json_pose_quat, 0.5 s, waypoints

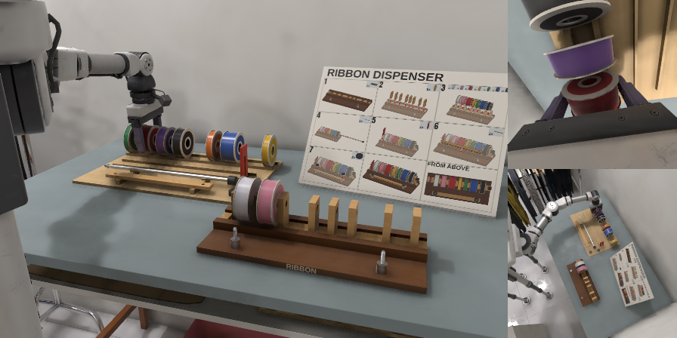R 855 334 47, 9 1 -100, -99 -14 -9, 83. Base. Camera -62 -500 383, 83 45 -33, 47 -88 -2
{"arm": {"position": [0.855, 0.334, 0.047], "rotation": [0.034, -0.754, 0.656, -0.030], "gripper": 0.083}, "base": [0.000, 0.000, 0.000]}

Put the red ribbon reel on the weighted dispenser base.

{"arm": {"position": [0.848, 0.317, 0.137], "rotation": [0.035, -0.754, 0.655, -0.030], "gripper": 0.078}}
